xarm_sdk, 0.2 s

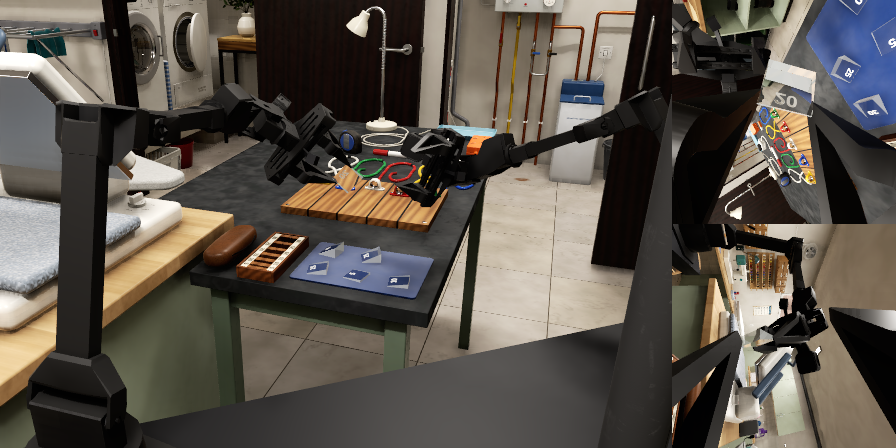R 419 -73 1068, -40 89 23, -17 -32 93, 66. L 441 48 1070, 13 -81 -57, 30 58 -75, 36. Camera -524 381 1391, 87 -30 -38, -32 -95 0
right.set_servo_cartesian([419.5, -72.8, 1068.0, 76.3, 16.4, -159.5])
right.set_gripper_position(850)
left.set_servo_cartesian([441.3, 47.5, 1069.5, -127.3, 18.7, 175.4])
left.set_gripper_position(464)

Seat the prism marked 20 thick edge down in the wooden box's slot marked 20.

right.set_servo_cartesian([421.1, -107.6, 1068.8, 82.7, 16.7, -161.4])
left.set_servo_cartesian([471.4, 76.8, 1044.8, -140.1, 26.0, 168.7])
left.set_gripper_position(412)
